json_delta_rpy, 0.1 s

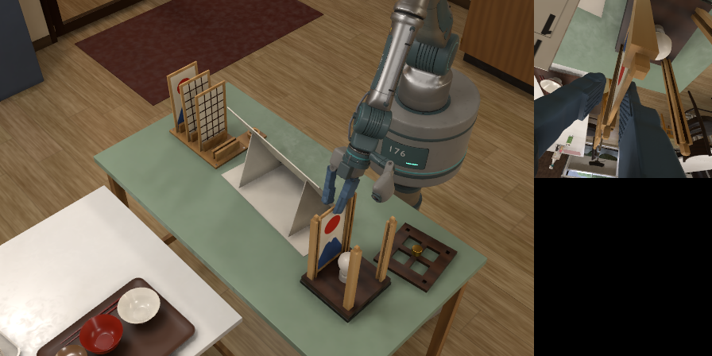R 597 -67 260, 40 -14 -91, 36 93 2, 22. Base. Camera 1639 244 1467, -63 -31 -71, -43 90 -1

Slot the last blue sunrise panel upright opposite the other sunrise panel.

{"arm": {"position": {"x": 0.3, "y": 0.7, "z": 0.0}}}
